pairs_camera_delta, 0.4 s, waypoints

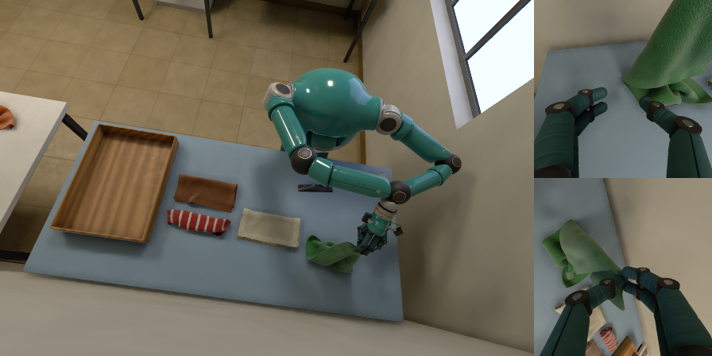R 317 240 836, -33 84 43, -20 38 -90, 0, tips 0 -6 144, 12 7 145, -12 6 145. L 426 276 1037, -37 89 26, -92 -39 6, 44, tips 0 31 146, 12 -30 147, -12 -30 147. Base. Camera 1117, 10 -37 -92

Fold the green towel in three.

R: position x=-1 y=-8 z=-17 rotation rx=-0.9 ry=+4.1 rz=+0.9 thumb thumb_x=+0 thumb_y=+12 thumb_z=-6 index index_x=+0 index_y=-10 index_z=-5 middle middle_x=+0 middle_y=-9 middle_z=-4 | L: position x=+2 y=-6 z=-5 rotation rx=-0.6 ry=+0.2 rz=+0.9 grip=+1 thumb thumb_x=+0 thumb_y=+0 thumb_z=+0 index index_x=+0 index_y=+0 index_z=+0 middle middle_x=+0 middle_y=+0 middle_z=+0 | base forward=+0 left=+0 turn_left=+0.0
